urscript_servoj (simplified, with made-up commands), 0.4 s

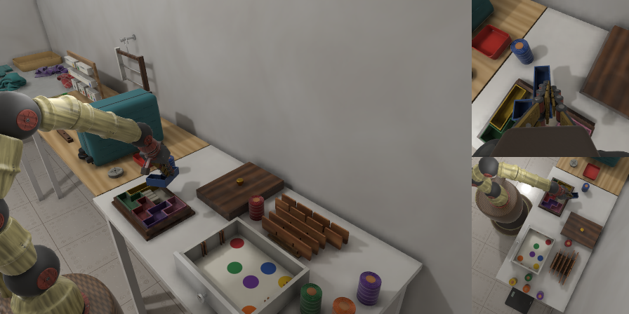R joints -14 -12 43 97 16 23 -25, 602 177 115, 45 22 -86, 44 -90 0, 2. Torso joints 35. Base. Camera -39 -839 880, 60 60 -52, 68 -73 -6
servoj([-0.2489, -0.2039, 0.7423, 1.6884, 0.2714, 0.4080, -0.4295])
rq_move(252)
set_torso([0.035])
set_base([0.000, 0.000, 0.0000])

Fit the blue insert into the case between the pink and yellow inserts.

servoj([-0.1558, -0.2465, 0.8456, 1.6028, 0.6156, 0.5682, -1.0866])
rq_move(255)
